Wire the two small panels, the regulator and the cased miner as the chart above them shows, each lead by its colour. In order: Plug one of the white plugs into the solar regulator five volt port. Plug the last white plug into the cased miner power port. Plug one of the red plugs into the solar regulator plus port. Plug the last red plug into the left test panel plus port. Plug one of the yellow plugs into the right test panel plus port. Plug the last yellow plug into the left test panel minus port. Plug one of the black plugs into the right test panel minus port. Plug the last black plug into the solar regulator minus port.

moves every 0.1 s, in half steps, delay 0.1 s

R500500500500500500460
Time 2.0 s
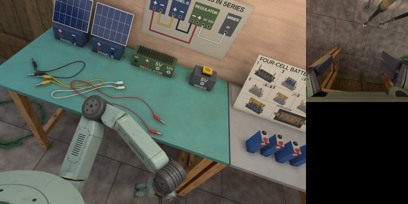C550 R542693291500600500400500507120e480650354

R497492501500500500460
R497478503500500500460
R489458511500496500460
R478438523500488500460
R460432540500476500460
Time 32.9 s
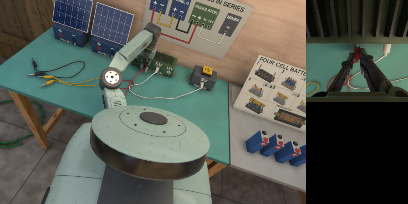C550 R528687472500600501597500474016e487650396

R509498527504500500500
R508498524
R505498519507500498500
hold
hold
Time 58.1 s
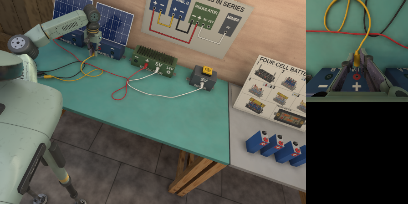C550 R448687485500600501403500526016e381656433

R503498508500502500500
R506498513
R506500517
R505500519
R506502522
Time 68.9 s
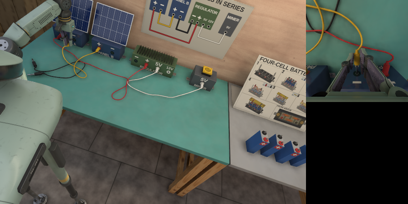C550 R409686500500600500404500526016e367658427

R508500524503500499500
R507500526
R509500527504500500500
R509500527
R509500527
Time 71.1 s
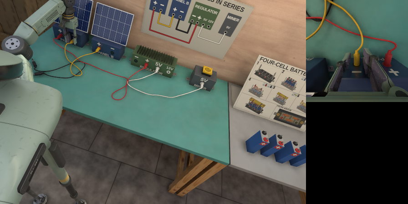C550 R410686507500600499403500526034e375657431

R496486490
R485472473500496500500
R472460452500490500500
R460460433500480500500
R450470420500466500500
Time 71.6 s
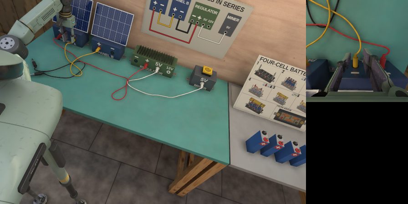C550 R406679499500600499402500521034e366654425

R444484413500458500500
R440492412501456498500e417484422
R439498409499456497500e423472407
R439500409498456499500e432476406
R440506412498456499500
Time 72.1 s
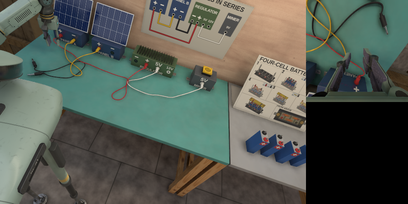C550 R391676476500600501402500482034e344649403

R441514414498456499500
R444526420498458499500
R453542430498462499500
R466546450498472499500
R481540473498486499500
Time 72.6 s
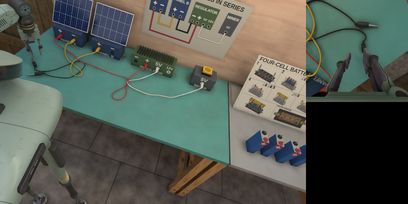C550 R377683455500600501415500447034e331652381

R492524488498496499500
hold
hold
hold
R500508500
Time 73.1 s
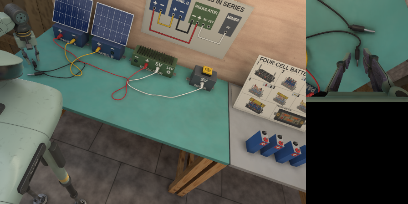C550 R375687452500600501417500444034e329654379

R500518500
R500530500
R501536498
R499532497
R498522499e499504497
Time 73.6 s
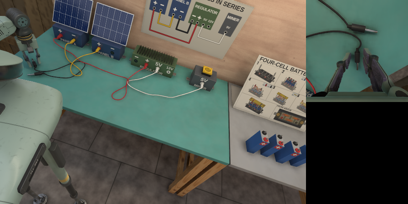C550 R375694452500600500417500444034e328658379

R500510500
hold
R500500500
hold
R500500500500500500466
hold
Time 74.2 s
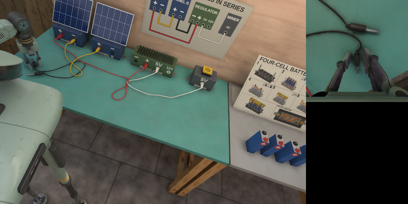C550 R375696452500600500417500444034e328658378

hold
hold
hold
hold
R500498500
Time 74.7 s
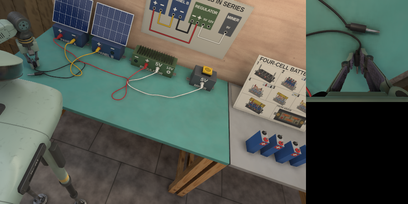C550 R375696452500600500417500444016e328658378

R502488501
R506474502
R517450505500506500500
R531432508500512500500
R553432512497518501500
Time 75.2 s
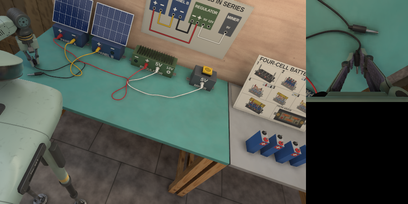C550 R377688453500600500415500447016e331653382

R572442518500522500500
R588462522500524500500
R597480521500526500500e547476562
R601494523500526500500e548480562
R600500525501524498500e550488563
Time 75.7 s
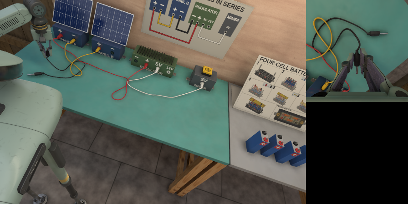C550 R399676458499600500406499466016e343645398

R602502525501524498500
R602500525501524498500
R603500523501524498500
R601500523503524499500
R600500525502524501500
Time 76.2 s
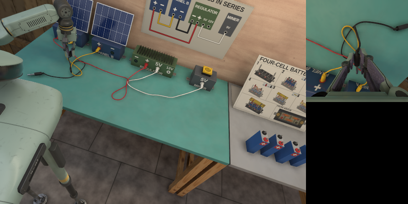C550 R427676464500600499401500489016e360644415

R598500524500524500500
R601502523501524498500e581496545
R598504524503524499500
R598510524503524499500
R594522524501524498500
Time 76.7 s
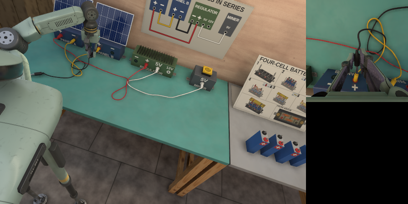C550 R457677472500600499401500514016e384644428

R573540527501520498500
R553552530501516498500
R531540531
R513518527
R505504515
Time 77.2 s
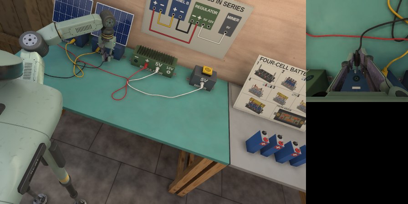C550 R470686478500600499403500525016e396650434

R500502506502502501500
hold
R498500499500500500500
R500498500
R502498507500498500500
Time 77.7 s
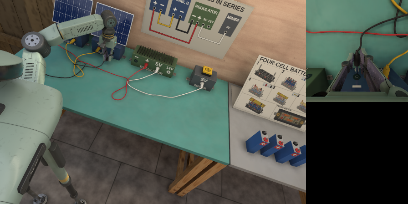C550 R470687480500600500403500526016e396650434

R504498512
R506500517
R507502520
R506502522
R506500524503498499500
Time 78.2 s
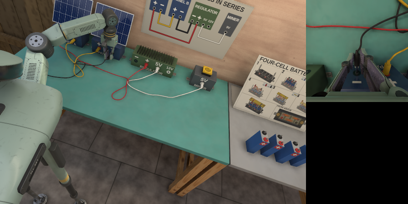C550 R472687484500600500403500525016e400651435

R505500526
R505500530504500500500
R506500528
R506500528505498498500
R504500523
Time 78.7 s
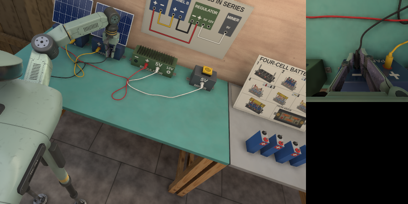C550 R473687490500600500403500525016e405651436

R502500518505498498500
R500500515
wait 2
R500500506503500499500
R499500497499500502500
R500500496
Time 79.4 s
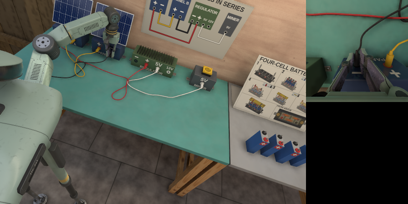C550 R473687491500600500403500525016e406652436

hold
R499500497498500499500
hold
R500500500500500500500
hold
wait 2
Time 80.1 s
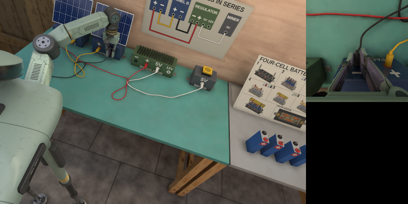C550 R473687491500600500403500525016e406652436

R501500498500500500518
hold
hold
hold
hold
hold
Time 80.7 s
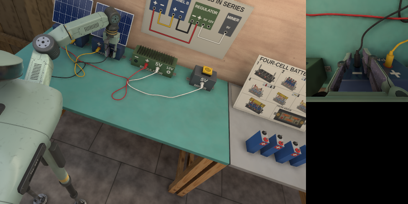C550 R473687490500600500403500525034e406651436

hold
R496490494498500499500
R490478487
R474462474499490502500
R455452461499476502500
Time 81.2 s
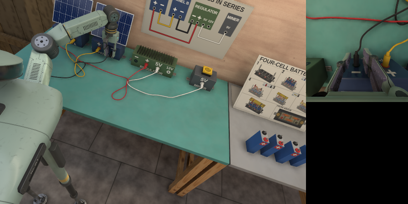C550 R469681486500600499402500520034e403649435

R437456453500460500500
R425470451498446499500
R419486450498436499500
R418496452498434499500
R416498452497436501500e412496461
